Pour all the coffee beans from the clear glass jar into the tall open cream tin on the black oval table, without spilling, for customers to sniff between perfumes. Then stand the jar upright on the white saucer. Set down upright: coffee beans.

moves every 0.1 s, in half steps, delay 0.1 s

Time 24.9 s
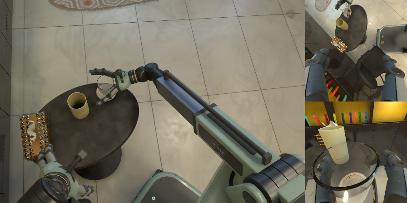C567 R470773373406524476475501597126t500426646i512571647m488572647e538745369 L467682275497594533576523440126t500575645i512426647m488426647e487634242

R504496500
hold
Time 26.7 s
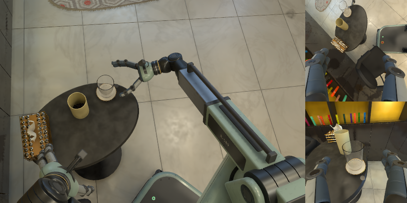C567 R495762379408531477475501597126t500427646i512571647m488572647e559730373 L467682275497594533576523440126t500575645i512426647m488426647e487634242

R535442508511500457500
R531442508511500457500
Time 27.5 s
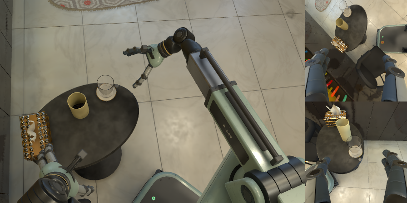C567 R506743382430569482475500597126t500427646i512571647m488572647e558695370 L467682275497594533576523440126t500575645i512426647m488426647e487634242

hold
hold
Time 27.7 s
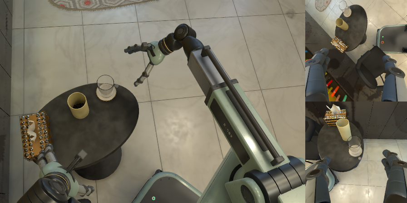C567 R507739382431571482475500597126t500427646i512571647m488572647e558691370 L467682275497594533576523440126t500575645i512426647m488426647e487634242

hold
hold
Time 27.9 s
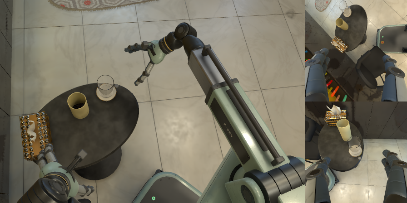C567 R507739382432571482475500597126t500427646i512571647m488572647e558691370 L467682275497594533576523440126t500575645i512426647m488426647e487634242

hold
hold
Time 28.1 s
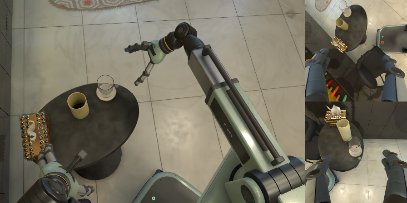C567 R507739383431571482475500597126t500427646i512571647m488572647e558691370 L467682275497594533576523440126t500575645i512426647m488426647e487634242

hold
hold
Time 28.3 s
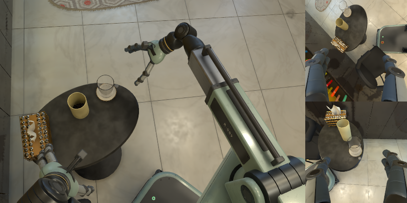C567 R507739383431571482475500597126t500427646i512571647m488572647e558691370 L467682275497594533576523440126t500575645i512426647m488426647e487634242

hold
hold
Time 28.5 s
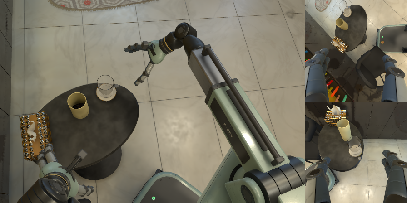C567 R507739383431571482475500597126t500427646i512571647m488572647e558691370 L467682275497594533576523440126t500575645i512426647m488426647e487634242

hold
hold
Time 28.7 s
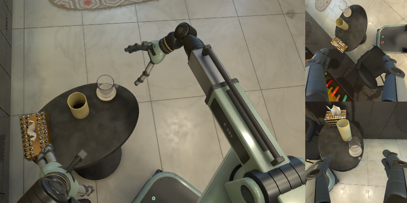C567 R507739383431571482475500597126t500427646i512571647m488572647e558691370 L467682275497594533576523440126t500575645i512426647m488426647e487634242

hold
hold
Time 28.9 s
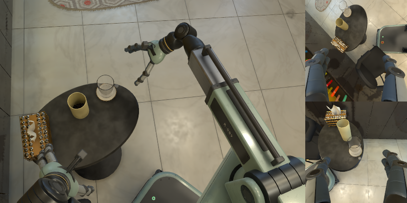C567 R507739383431571482475500597126t500427646i512571647m488572647e558691370 L467682275497594533576523440126t500575645i512426647m488426647e487634242

hold
hold
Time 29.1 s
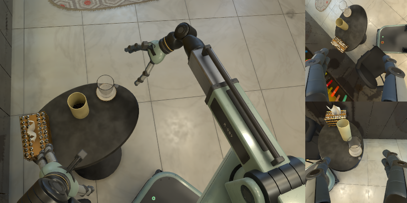C567 R507739383431571482475500597126t500427646i512571647m488572647e558691370 L467682275497594533576523440126t500575645i512426647m488426647e487634242

done
